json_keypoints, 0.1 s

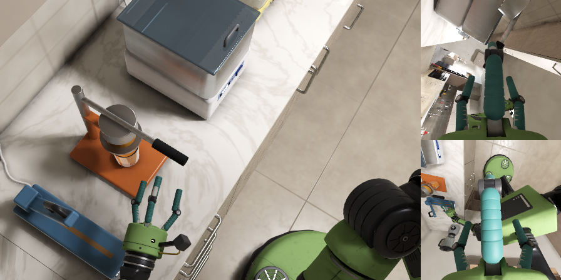R 285 21 662, 0 0 -100, 0 -100 0, 102. L 279 520 224, 90 -43 7, 35 81 47, 77. Camera -33 549 1184, 38 -15 -91, -22 -97 7
{"right": {"points": [285.4, 20.9, 781.7, 285.4, 82.2, 661.8, 285.2, -39.8, 661.6]}, "left": {"points": [171.5, 572.3, 215.2, 296.6, 559.9, 246.5, 262.3, 481.1, 200.8]}}

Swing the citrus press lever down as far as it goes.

{"right": {"points": [285.9, 20.4, 781.4, 285.9, 81.7, 661.6, 285.8, -40.3, 661.3]}, "left": {"points": [164.0, 576.2, 215.5, 289.0, 563.5, 247.0, 254.6, 484.8, 201.1]}}
